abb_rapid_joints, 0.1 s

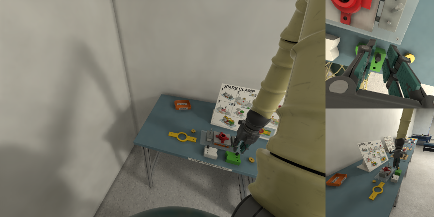R joints 151 26 -47 133 31 -11 -42, 354 -588 78, 1 0 -100, -65 -76 0, 24. Torso joints 689. Base. Camera 129 -34 698, 72 -30 -63, -39 -92 0
MoveAbsJ [151.1,25.6,-46.5,132.9,31.2,-10.5,-41.6], vmax, fine, tool0;
g_MoveTo 23.7;
Set_torso [688.6];
Set_base [0.0,0.0,0.0];

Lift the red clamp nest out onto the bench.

MoveAbsJ [150.1,21.7,-45.4,131.4,31.9,-14.5,-39.2], vmax, fine, tool0;
g_MoveTo 43.7;
